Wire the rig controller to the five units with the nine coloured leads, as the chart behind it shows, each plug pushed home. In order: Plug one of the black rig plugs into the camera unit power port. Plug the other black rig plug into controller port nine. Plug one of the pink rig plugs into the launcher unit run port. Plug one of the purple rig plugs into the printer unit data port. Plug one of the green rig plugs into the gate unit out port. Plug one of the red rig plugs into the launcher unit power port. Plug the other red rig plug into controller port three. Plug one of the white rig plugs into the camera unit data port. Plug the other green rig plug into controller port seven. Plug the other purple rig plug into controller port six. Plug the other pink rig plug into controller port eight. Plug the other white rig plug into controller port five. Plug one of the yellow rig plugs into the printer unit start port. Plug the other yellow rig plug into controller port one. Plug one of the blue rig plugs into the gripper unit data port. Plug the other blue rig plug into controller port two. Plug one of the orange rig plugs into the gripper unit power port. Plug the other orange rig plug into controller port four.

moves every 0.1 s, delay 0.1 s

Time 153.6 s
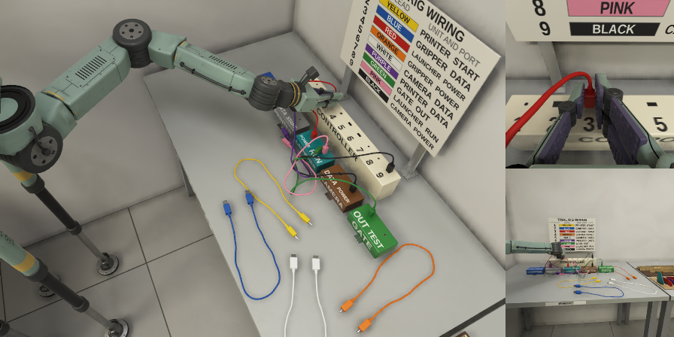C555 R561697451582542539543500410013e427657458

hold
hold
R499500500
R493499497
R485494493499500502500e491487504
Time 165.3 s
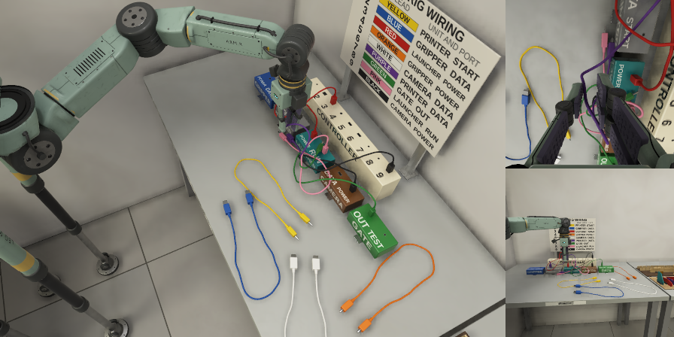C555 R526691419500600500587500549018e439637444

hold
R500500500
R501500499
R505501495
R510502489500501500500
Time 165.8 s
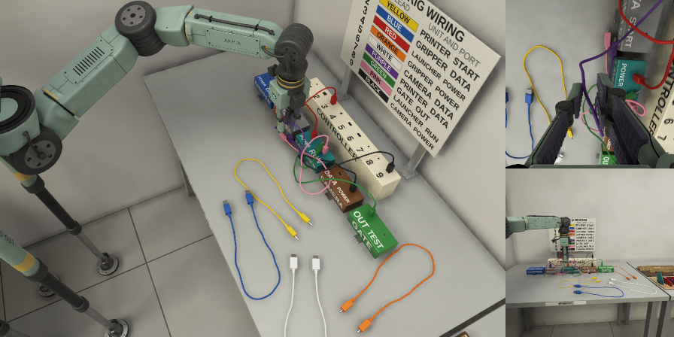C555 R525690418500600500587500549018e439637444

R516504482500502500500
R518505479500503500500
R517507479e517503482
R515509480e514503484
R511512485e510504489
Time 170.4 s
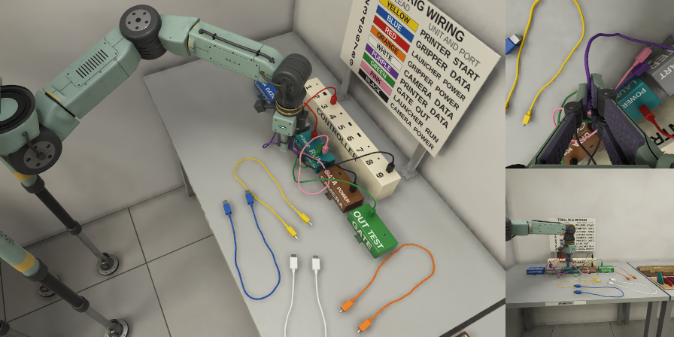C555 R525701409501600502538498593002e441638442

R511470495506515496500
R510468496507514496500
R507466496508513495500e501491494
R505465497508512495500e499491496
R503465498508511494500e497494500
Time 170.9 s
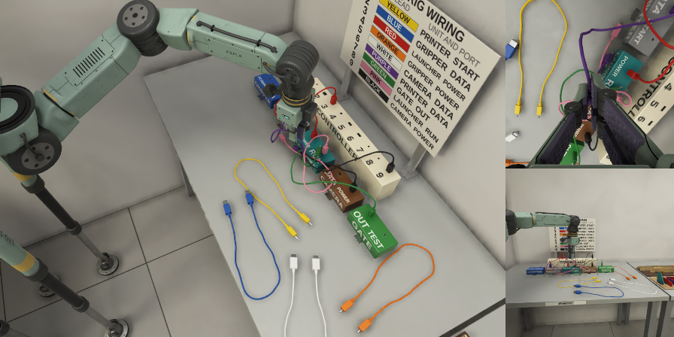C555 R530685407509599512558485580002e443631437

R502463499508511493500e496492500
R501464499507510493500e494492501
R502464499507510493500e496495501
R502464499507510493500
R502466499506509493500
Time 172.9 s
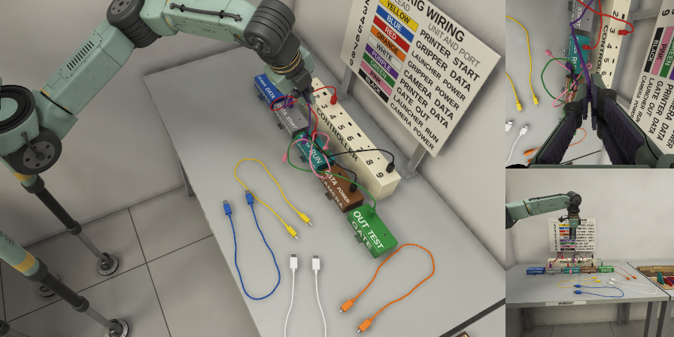C555 R532654406535590526573456552002e439626438

hold
hold
hold
hold
hold
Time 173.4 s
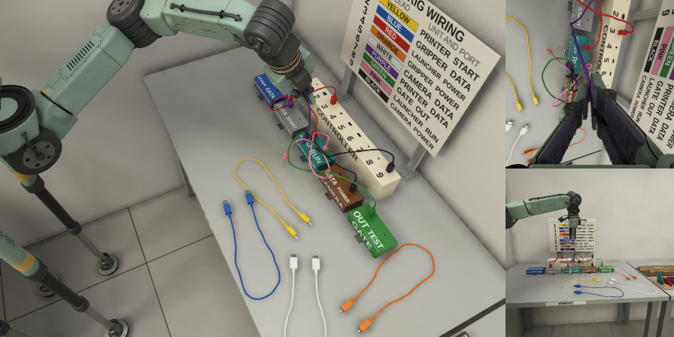C555 R532654406535590526573456552002e439626438

hold
hold
hold
hold
hold
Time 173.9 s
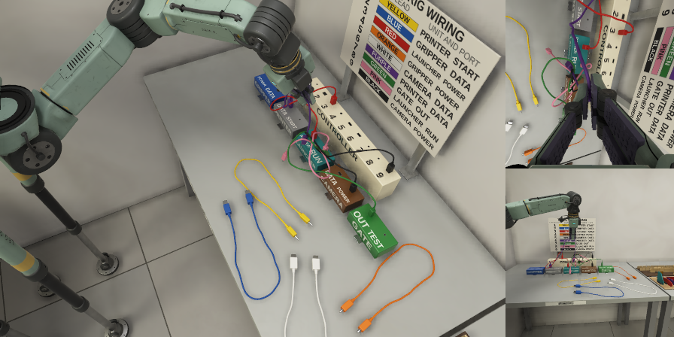C555 R532654406535590526573456552002e439626438

hold
R491503500498494502500
R482507500496488504500
R471512501494482506500
R465514501492478508500e494502507
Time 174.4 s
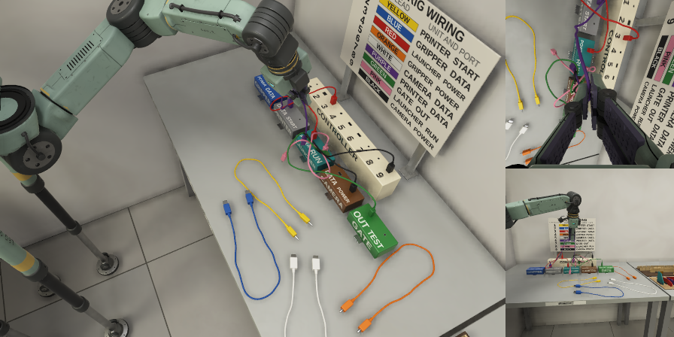C555 R529655406531591526570459559002e438627439

R462516501491477508500e492504510
R462517502491478508500e490507513
R464518503491481507500e487510517
R466518503490484506500e485512519
R468518503490486505500e482513520
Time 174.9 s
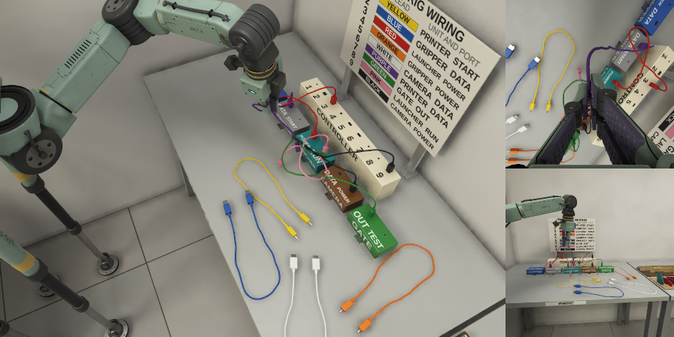C555 R510663407511597520546477586002e433630445

R469518504491488505500e477507519
R470518504491490504500e473501518
R471518504491492504500e473503518
R476515503492494503500
R483511503494495502500
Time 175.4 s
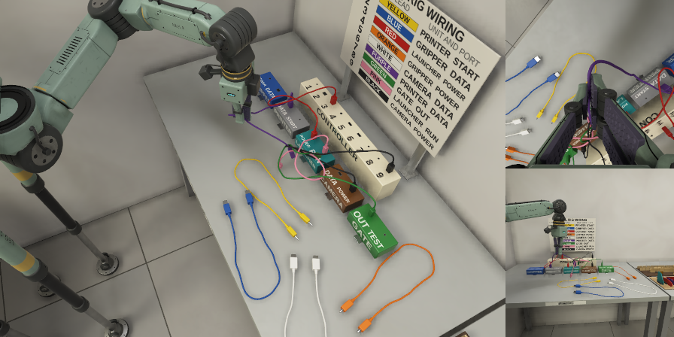C555 R495673409502600506529494596002e421633455

R491505501
R496502501
R499500500500500501500
hold
hold
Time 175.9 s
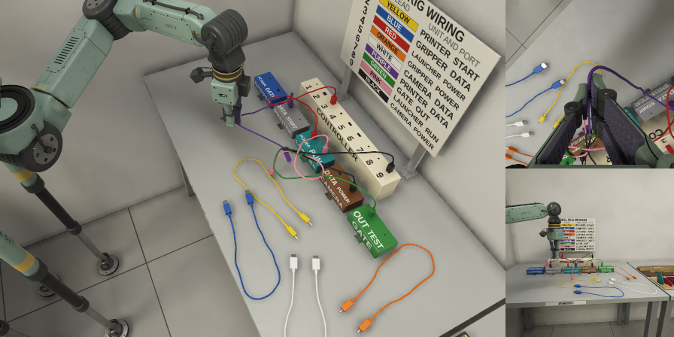C555 R490676409500600500525500597002e417636458

hold
hold
hold
hold
hold
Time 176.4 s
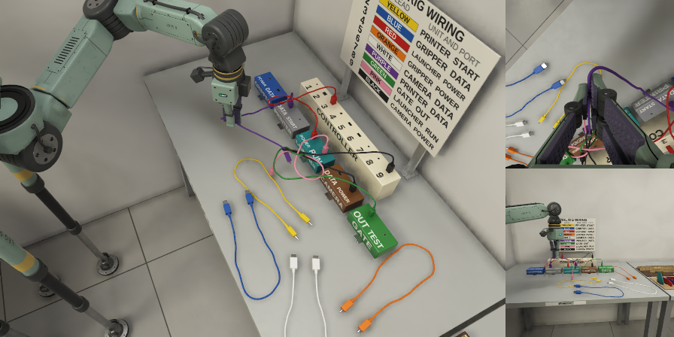C555 R490676409500600500525500597002e417636458

hold
hold
hold
hold
hold
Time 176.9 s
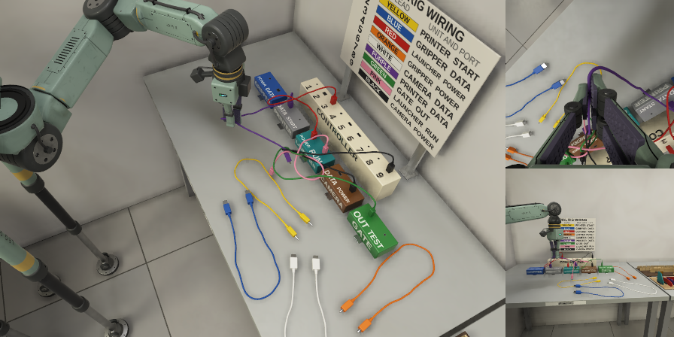C555 R490676409500600500525500597002e417636458

R497499501
R494497502
R491495503
R489494504
R487493504
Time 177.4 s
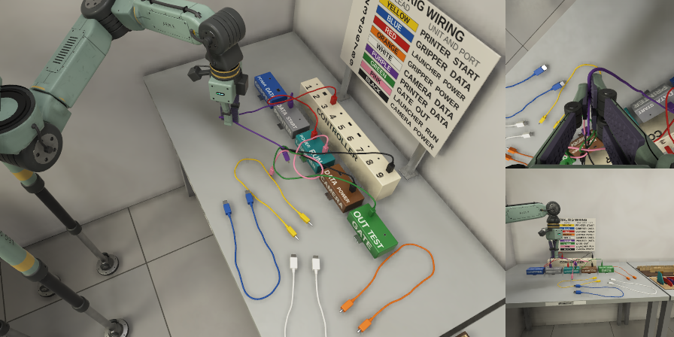C555 R488675410500600500525500597002e415636459

R486493504
R489494503
R491495503
hold
hold
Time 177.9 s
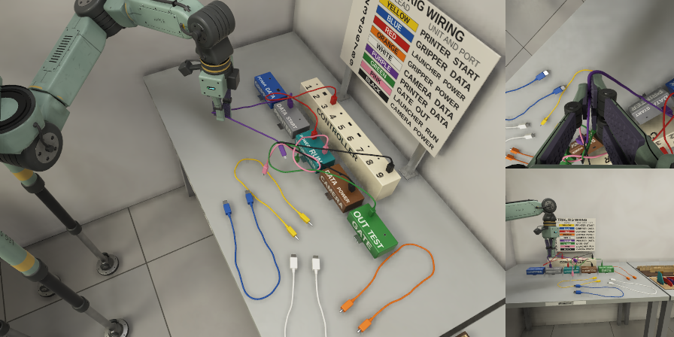C555 R484673412501600500525500597002e411636461

hold
hold
hold
hold
hold
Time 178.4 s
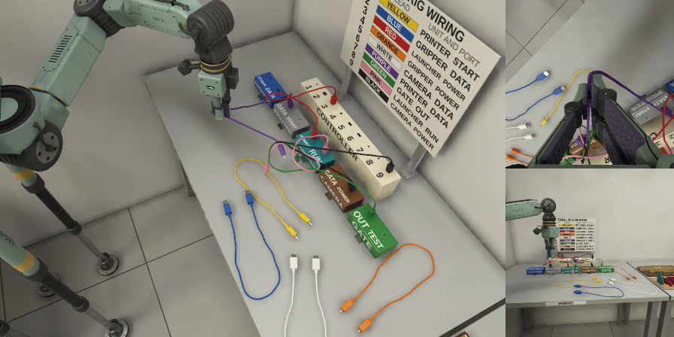C555 R484673412501600500525500597002e411636461

hold
hold
hold
hold
R502499498
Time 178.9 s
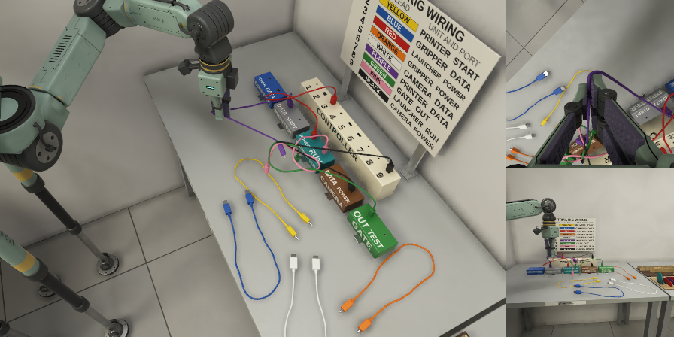C555 R484673412501600500525500597002e411636461

R509501496500502501500
R518503493501504501500e518497491
R525503492502506500500
R529501491503509499500
R531499491503513498500
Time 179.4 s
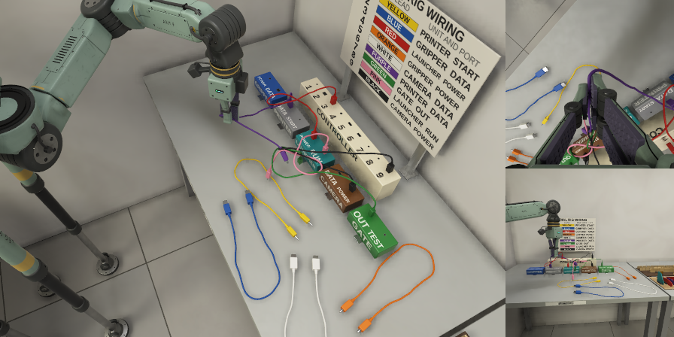C555 R490674410500600501529499596002e418635458

R533497492504516497500
R533495492505517496500
R533495492506518496500e521494482
R531495492505518496500e519494483
R527495494504515496500e515496486
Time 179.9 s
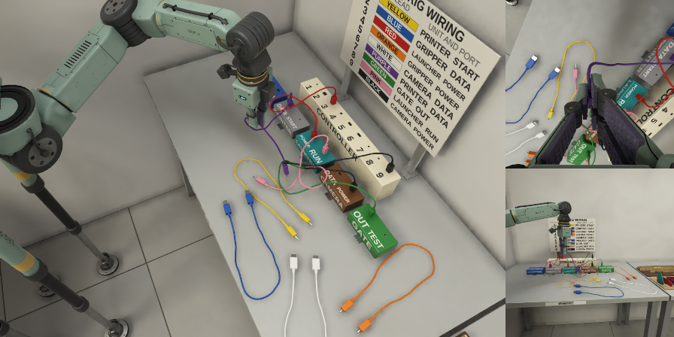C555 R506672406505600508554491584002e431634449

R520496495503511497500
R512498497502507498500
hold
hold
hold
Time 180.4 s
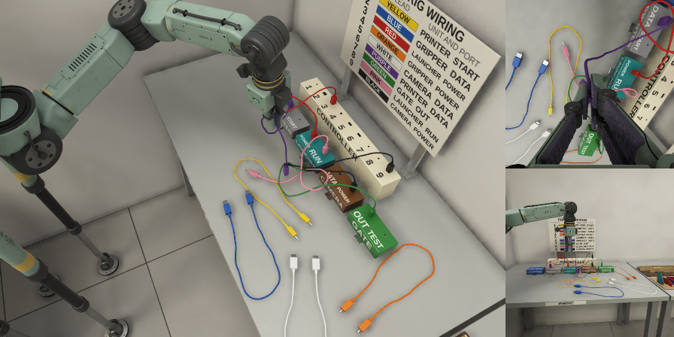C555 R515671403510599511567485573002e436633444

hold
hold
R503502504499507500500
R507503508499516501500
R512505512498526502500
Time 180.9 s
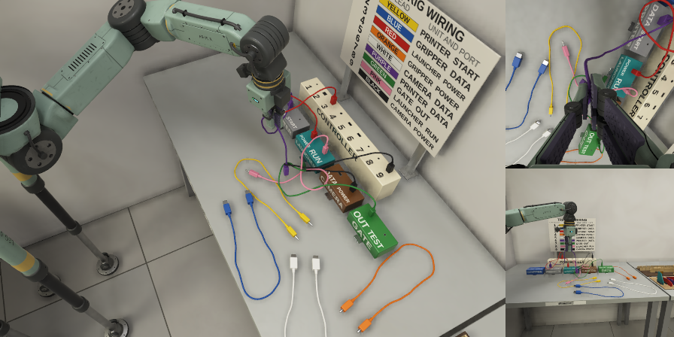C555 R515671404511599511569485571002e436634445

R516507514498533503500e506511500
R518508515498534504500e506510498
R517509514499532504500
R514513509499522504500
R511516503499511505500
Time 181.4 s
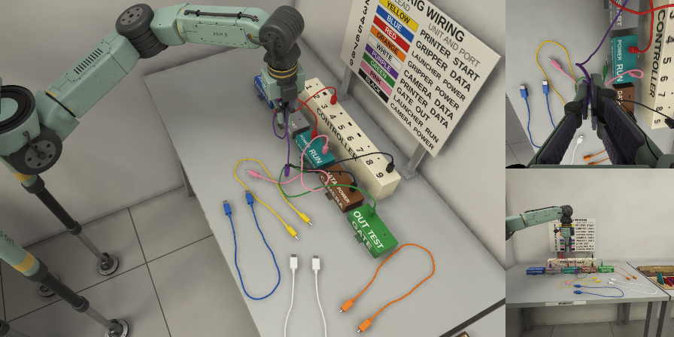C555 R523674411508600502596492527002e439639444

R508514499500503505500
R505510499500501504500
hold
R501502500
hold
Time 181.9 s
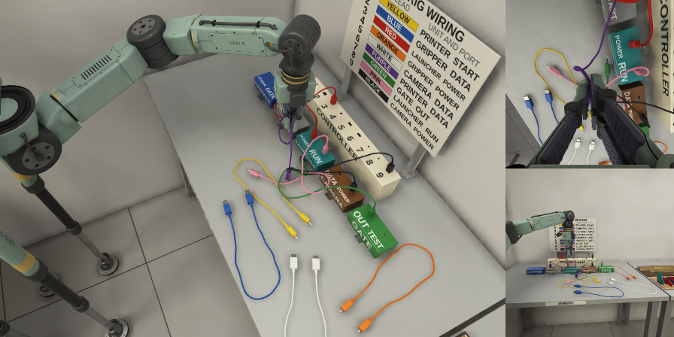C555 R527681411500600500599500517002e444643440

hold
hold
hold
hold
R502504500500502500500
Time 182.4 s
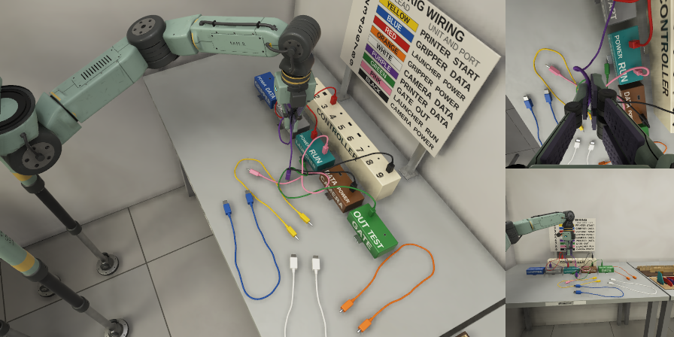C555 R527681411500600500599499517002e444643440

R504508500500504500500
R507514499500506500500
R509518499500507500500
R508521500500507500500e504508498
R506521502500506500500
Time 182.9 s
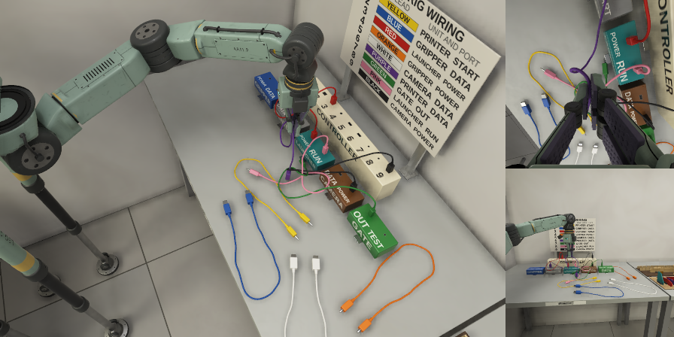C555 R529686411500600500600500509002e446646439

R502521506500504500500
R499520507
R498517508
R498512505
R498506503
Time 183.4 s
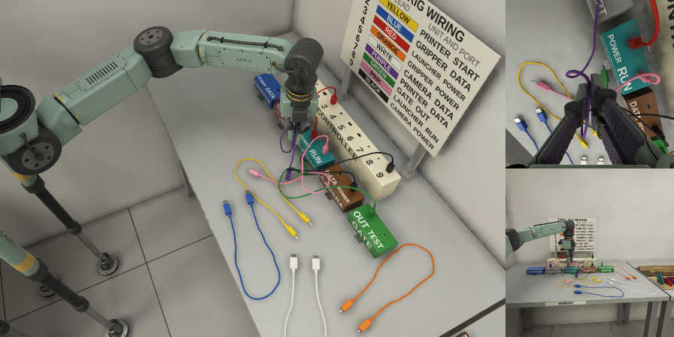C555 R530696414500600500600500503002e446651441

hold
hold
R500500500
R500501500500501500500
R501502502500504500500
R503505504500508500500
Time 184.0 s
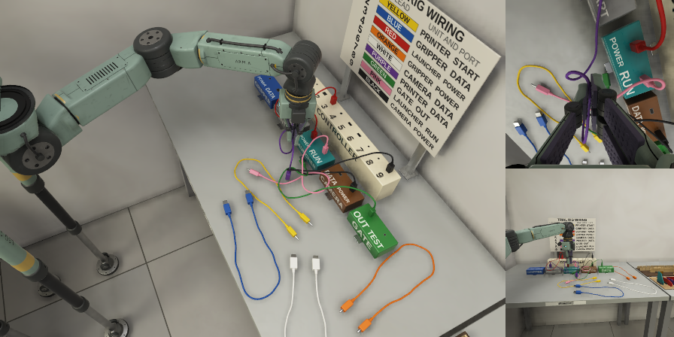C555 R530698415500600500600500503002e445652442

R505508506500513500500
R506511506500517500500e502502498
R505510506500516500500
R504507505500512499520
R502504503500506499500
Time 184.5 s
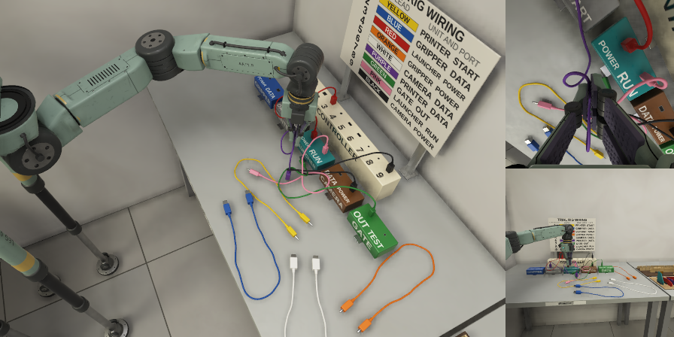C555 R532702417500600500598500481002e446653441

hold
hold
hold
hold
R500499500500501500514
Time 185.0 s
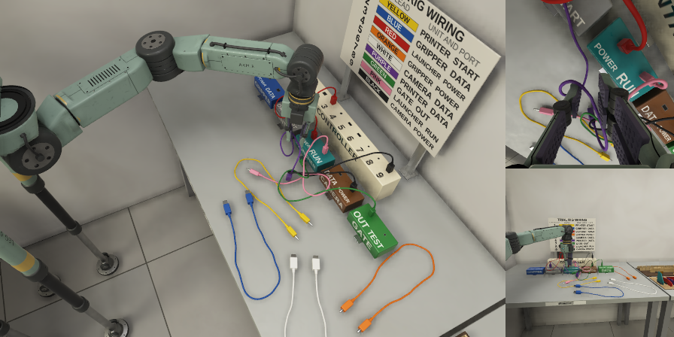C555 R533703418501600500597499475022e446654441

R499493499500502500500
R498485499500503500500
R495475498501507500500
R492469496503511499500
R487471488507518497500e491480505
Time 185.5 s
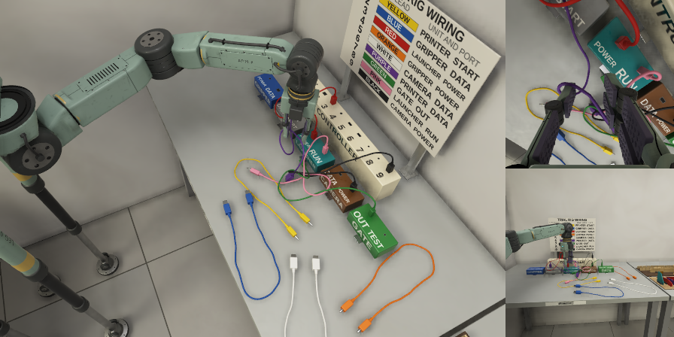C555 R532697418501600500596500470036e446652441

R482478482512524495500
R479484478514528492500
R479487479513528491500
R482491484509522493500
R487493488506516495500e488492508
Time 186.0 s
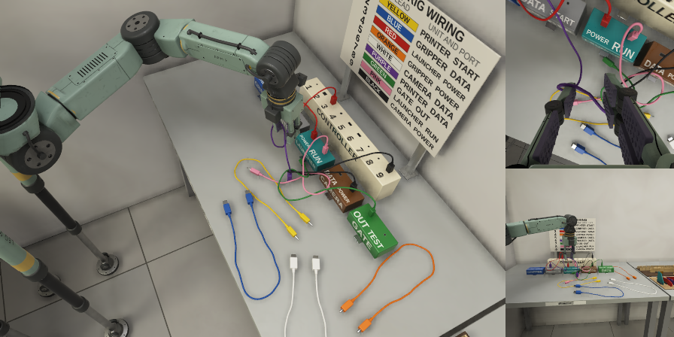C555 R523686409515597516576499435036e439644446

R493497494503508497500
hold
hold
hold
R500504500494500507500
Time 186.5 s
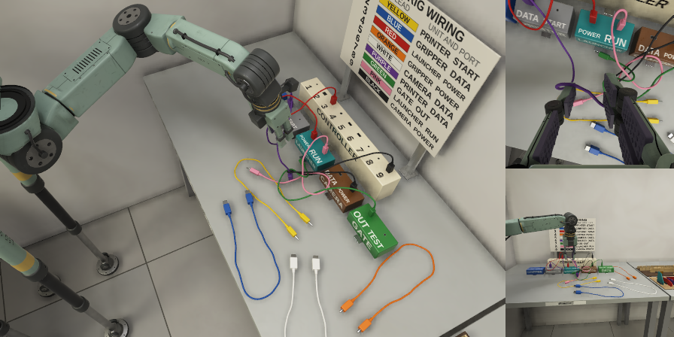C555 R519684406523595520565500424036e435642449

R499509501488501513500
R498515503482500521500
R496517504480500525500e517514488
R491514500480503524500e513501488
R485506495485506518500e506491492
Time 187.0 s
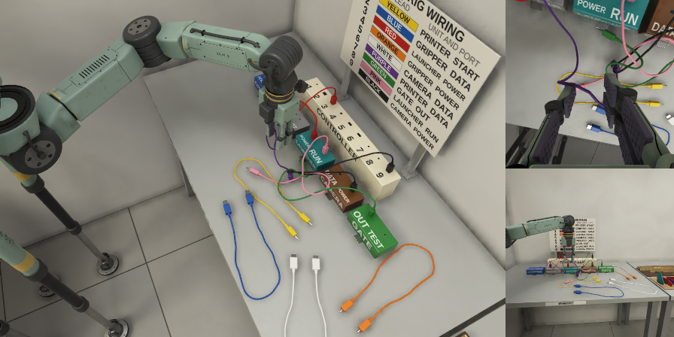C555 R518690407497600497565500424036e440648446

R479496490493510509500e495482499
R478492487501514499500e487477505
R483494487508517487500e478477512
R490498488512519477500e474487518
R495500490512520472500e470495522
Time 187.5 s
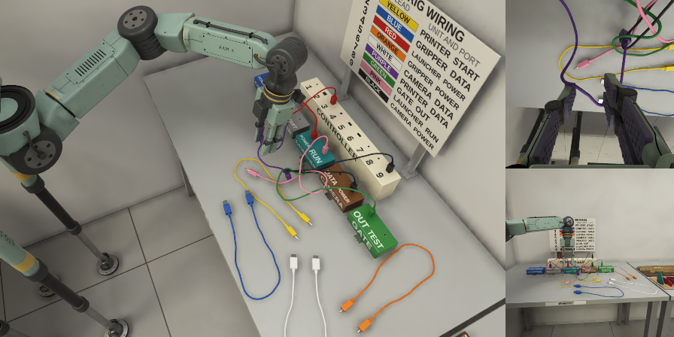C555 R510689402486599492549500413036e437639446

R496501492510519471500
R496501493508516475500
R497501495505512481500
R499500497502507489500
R500500499
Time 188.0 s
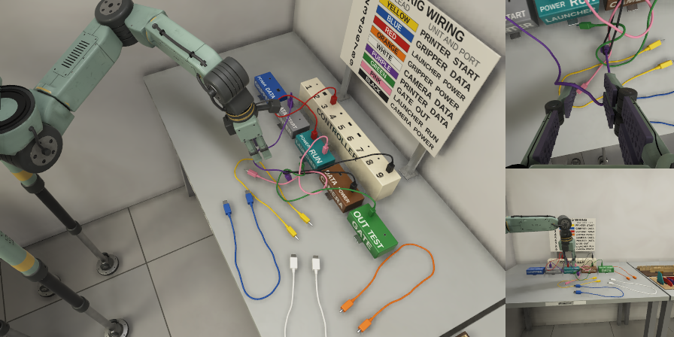C555 R507690398530595507521500402036e423639456

hold
hold
hold
hold
hold
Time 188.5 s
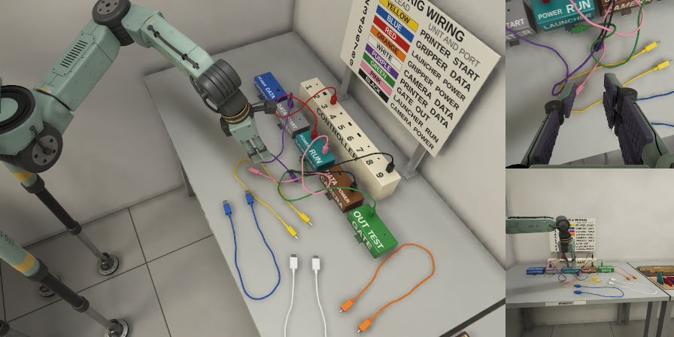C555 R507690398534594506519500402036e422639457

R502500500500491501490
R505499500499481502500e513488488
R508498499499470504500e520484482
R509497500498463504500e524485478
R510497499497460504500e525489477
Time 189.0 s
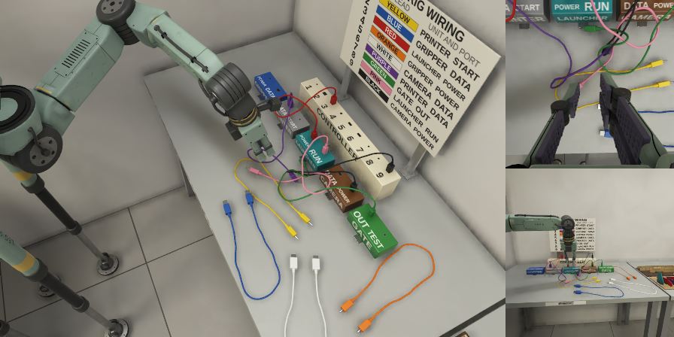C555 R510689398527595514547500412026e427635453

R510497500496459504500e524491477
R510497500496459503500e521494479
R510497500496458503500e519497481
R509497500496459502500e517499483
R509497500495458501500e514498485
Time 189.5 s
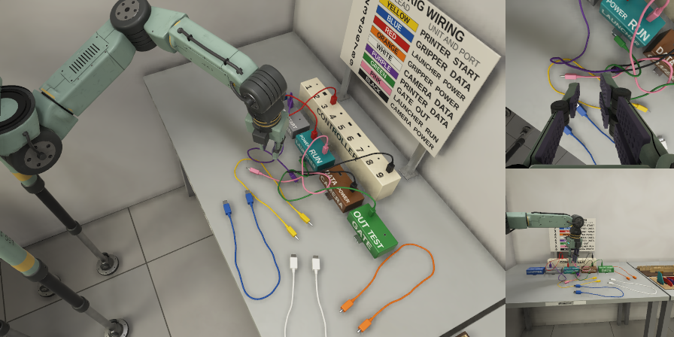C555 R515688398507598520594500466026e438632442

R510499500496459500500
R510501500498460500500
R512506499502459500500e517502481
R513510500505459502500e520503476
R515512499507459503500e524506470
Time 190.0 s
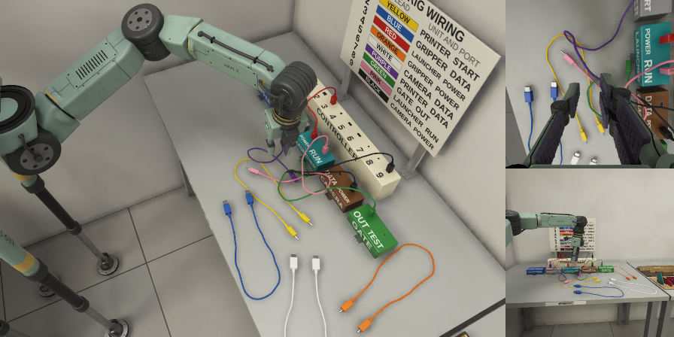C555 R520689398493598517592500538026e446632434

R515512500507459504500e525512469
R515512500506459505500e525516468
R514514500505461506500e522519468
R507520501504471505500
R500527503502482503500
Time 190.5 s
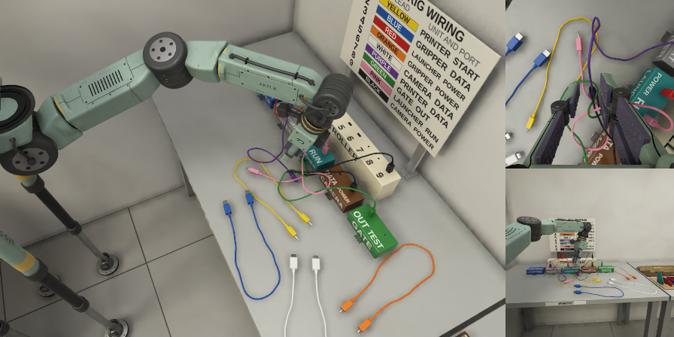C555 R527695398471595514545500589026e458639418

R494528504501492501500
R493524504
R494517502
R496511501
R499506501
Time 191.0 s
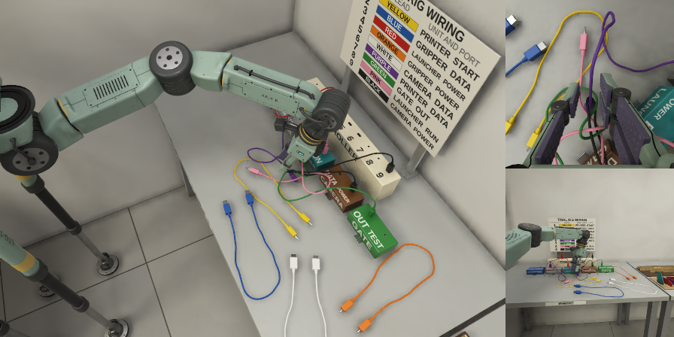C555 R525707399468594512535500594026e459646420

R500502501500500500474
R500500500
hold
hold
hold
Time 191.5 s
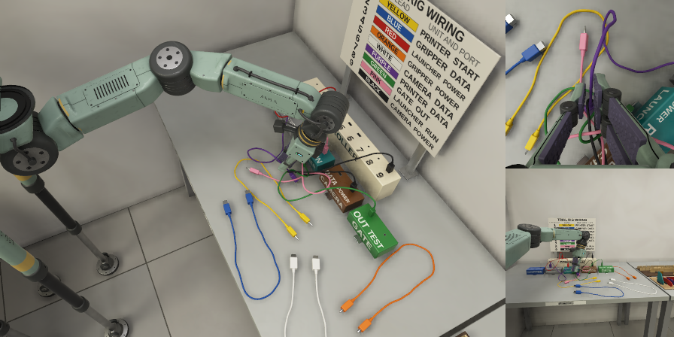C555 R525708399468594512535500594006e459646420

hold
hold
hold
hold
hold
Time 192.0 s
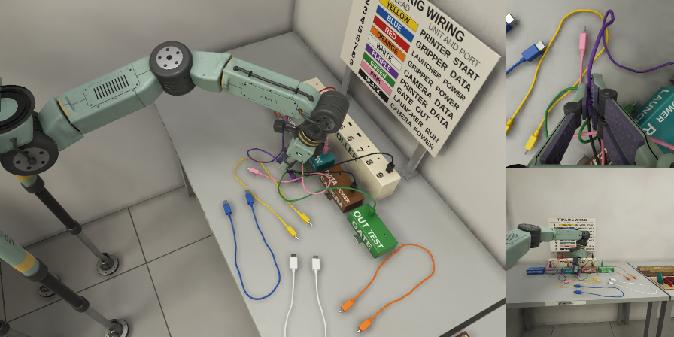C555 R525708399468594512535500594003e459646421

R500494500500503500500
R500488500500507500500e498489498
R499480499500513499500
R499477499500519499500
R500483500499528499500
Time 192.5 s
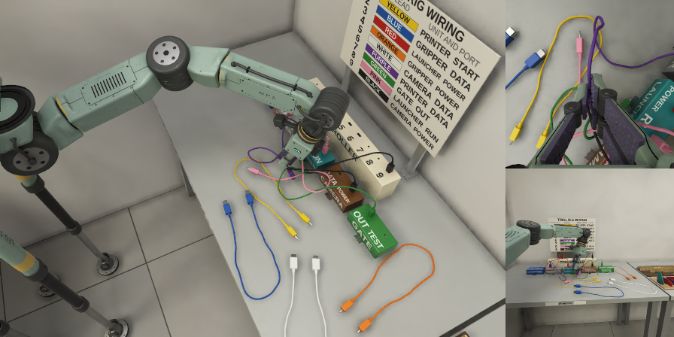C555 R524702399470594516547499588003e458643420

R503492502499537499500e493488506
R504497502499542499500
R503498503498542499500
R503498502498542500500e487494517
R503499503498541500500
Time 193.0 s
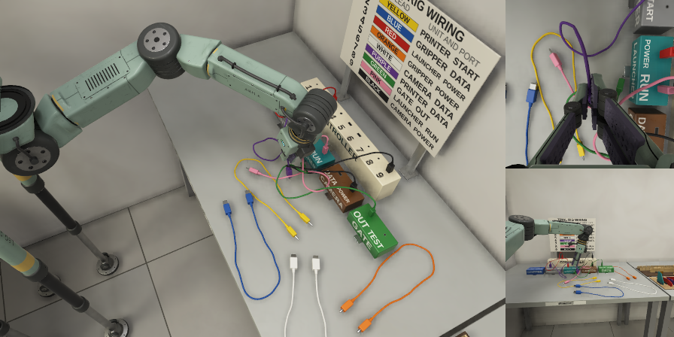C555 R526699400488595529592500540003e454637424

R504499501498542500500e486495518
R504500500497542500500e485497519
R504500499497542500500e486500519
R504501500497542501500e486503519
R505501500494541503500e489507517
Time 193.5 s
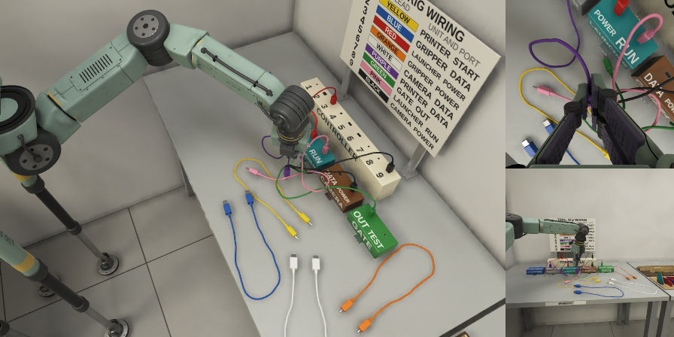C555 R528698400509596526594500467003e447636433

R506502501491538506500e494514514
R507503502484531514500e506523503
R508505503479525521500e520528487
R508506503481521524500
R507506502486520521500
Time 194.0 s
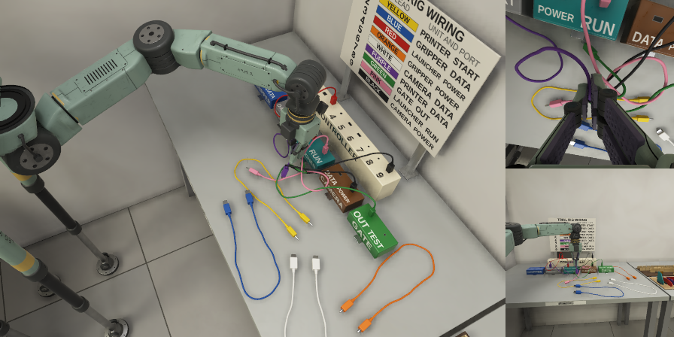C555 R531700401495600495561499421003e448644436

R505506501490522517500
R504506500495531511500
R504506499500536504500
R503504499501533500500e507497481
R502503500501524499500
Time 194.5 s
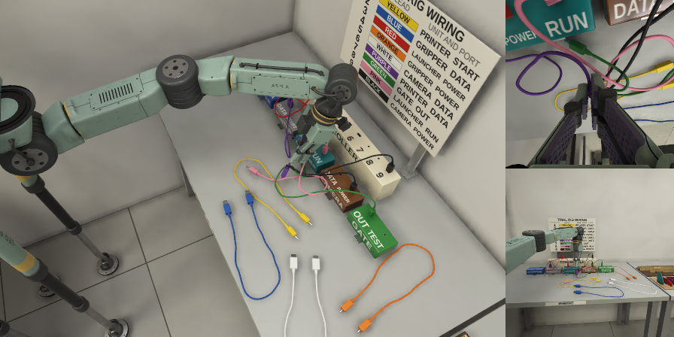C555 R534703401470595494516499401003e462652416

R501501501501513499500
hold
hold
R500500500
hold
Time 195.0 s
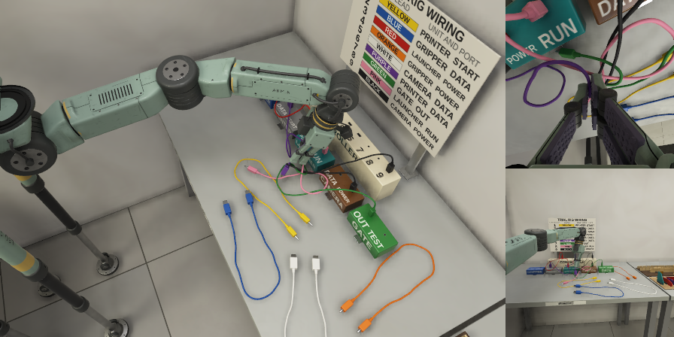C555 R534704401471596500500500400003e463651414

R500503500
R500507500
R500513500
R500516500
R499515500
